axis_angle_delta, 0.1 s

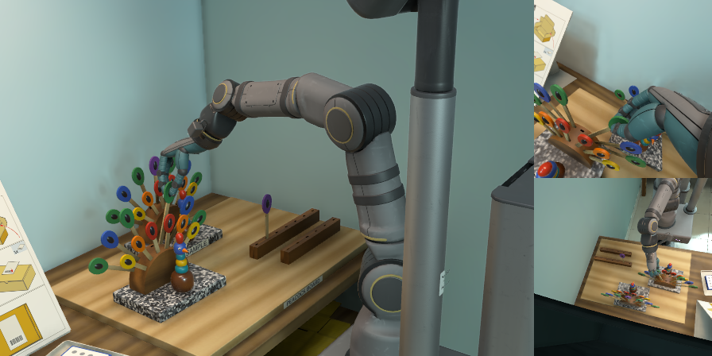R 532 6 206, 0 36 -93, 100 -6 -2, 3, tips 13 32 104, 17 48 105, 3 48 104. Base. Camera -407 950 717, 56 -75 -35, -81 -59 -2

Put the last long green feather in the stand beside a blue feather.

position: 0.1 0.2 -0.5; gripper: 0.0; thumb: 0.0 0.7 -0.3; index: 0.0 -0.3 -0.1; middle: 0.0 -0.4 -0.2
base: 0.0 0.0 0.0
